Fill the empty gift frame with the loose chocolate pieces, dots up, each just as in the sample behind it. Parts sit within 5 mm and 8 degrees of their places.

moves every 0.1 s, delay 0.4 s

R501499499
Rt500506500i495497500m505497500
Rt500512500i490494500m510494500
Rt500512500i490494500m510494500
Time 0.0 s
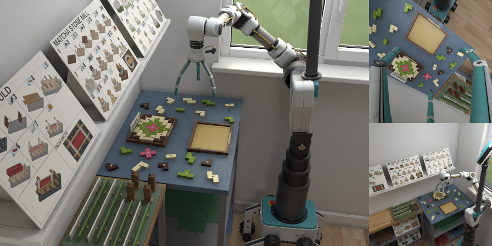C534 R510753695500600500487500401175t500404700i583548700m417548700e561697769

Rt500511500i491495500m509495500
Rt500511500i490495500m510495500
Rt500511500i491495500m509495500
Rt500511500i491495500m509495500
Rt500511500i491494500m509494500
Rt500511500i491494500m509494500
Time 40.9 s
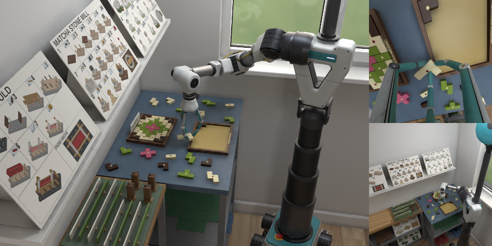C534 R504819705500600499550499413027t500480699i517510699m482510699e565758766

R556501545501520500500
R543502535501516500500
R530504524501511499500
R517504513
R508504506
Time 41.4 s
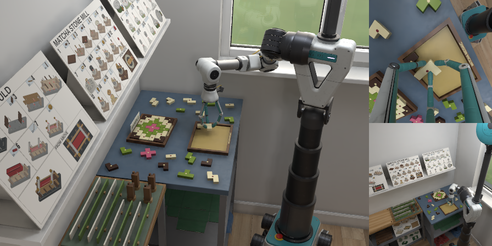C534 R529819725500600499520499402027t500480699i517510699m482510699e602757772

R503503502
hold
R501500499
hold
hold
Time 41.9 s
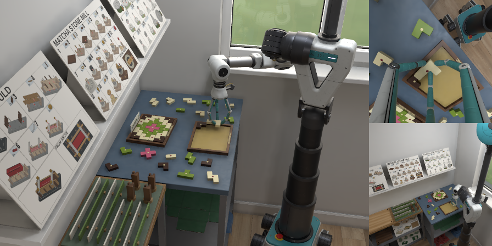C534 R539821733500600500508500400027t500480699i517510699m482510699e620753770

Ri496499499m505498499
hold
R500499497
R499499496
hold
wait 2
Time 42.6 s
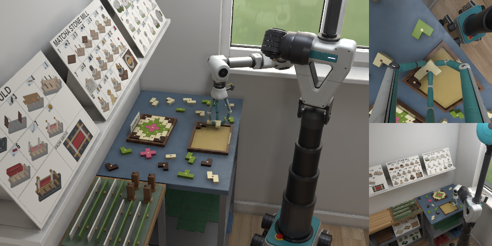C534 R539821733500600500508500400027t500480699i517510699m483510699e621753770

R501499499
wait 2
R501500498501501501500
hold
R501501498501500502500
R501502498501500501500
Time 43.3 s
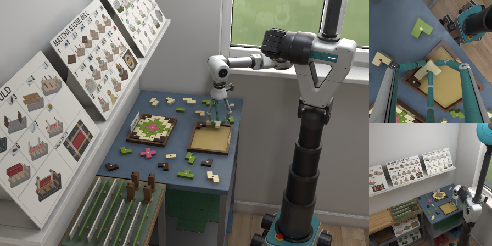C534 R539822733500600500508500400027t500480699i517510699m483510699e620754770

R501503499
R501504499
R501505499
R501506498
hold
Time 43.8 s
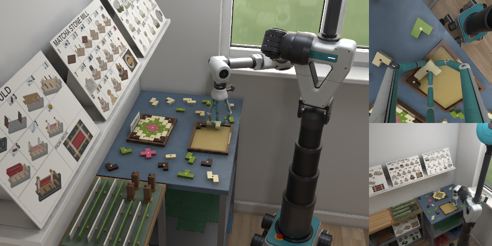C534 R539822733499600501507501400027t500480699i517510699m483510699e621754770

R500502499
hold
hold
hold
Rm505499499
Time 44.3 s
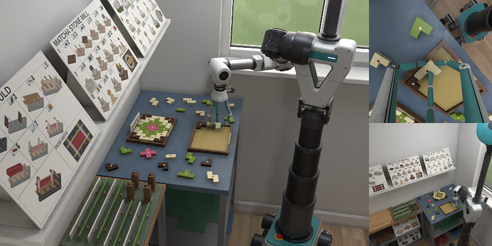C534 R539824733499600501507501400027t500480699i517510699m483510699e621754769

Rt500501500i498499500m502499500
Rt500499500i501500500m499500500
Ri501501500m499500500
Rt500498500i502501500m498501500
R501498499t500497500i502501500m498501500
R501492499t500496500i504502500m496502500
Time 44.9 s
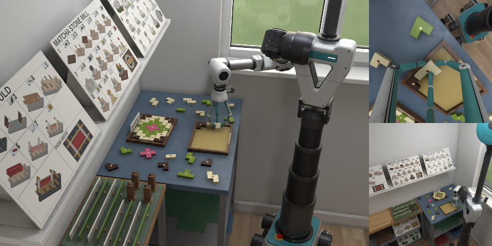C534 R539825733499600501507501400027t500480699i517510699m483510699e621754769

R500487498t500497500m497502500
R495486495t500498500
R488491490500501501500i501501500
R474495482500502501500
R460498473499503502500
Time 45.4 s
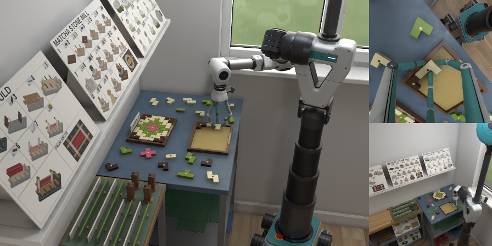C534 R539824733499600501507501400036t500475699i521512699m479512699e621754769

R446499464499504502500
R436499457498505502500
R430498453498506503500e411520487
R427498451498506503500e408509488
R427498451499506503500e406495491
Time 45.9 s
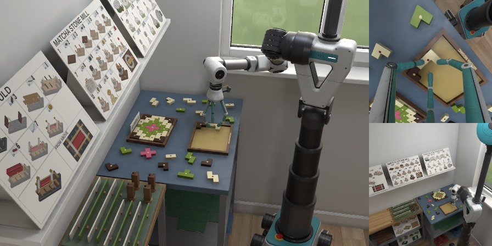C534 R531821728498600501505501400039t500474699i522513699m478513699e613757770

R427498450499506503500e411496483
R427498450498506504500e417498474
R427498450498506504500e425503465
R427498451498506504500
R427497451498506504500
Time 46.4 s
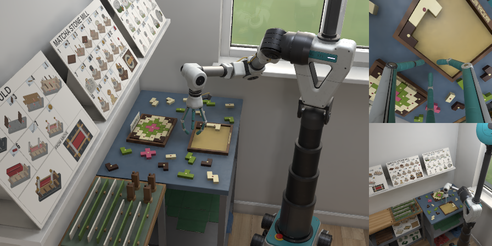C534 R504821711495600499498499400039t500474699i522513699m478513699e582764766

R427497451498506504500
R427498451498506504500
R428498451498506504500
R428498452499506504500
R428497452499506504500
